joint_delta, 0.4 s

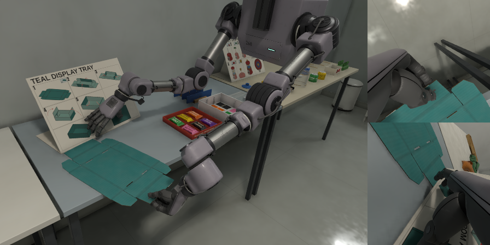R joints 33 -4 65 -6 -58 -34, 678 -264 788, 14 -37 -92, 89 46 -5, 96, tips 16 -37 107, 29 132 105, 5 133 105, -19 131 104, -45 125 82. L joints 53 5 23 40 -62 94, 709 189 763, 42 -87 -27, 1 -29 96, 0, tips 13 -40 124, 21 -52 125, 5 -51 126, -11 -50 122, -29 -51 109. Torso joints 408. Base. Camera 997 718 1378, -52 -70 -49, -82 57 6

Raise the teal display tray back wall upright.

R491518517555492443500t491497496i499500501r500497501l500500500 L496507510498493502500t509463480i499517492m500512493r500507497l499501500 B500500500
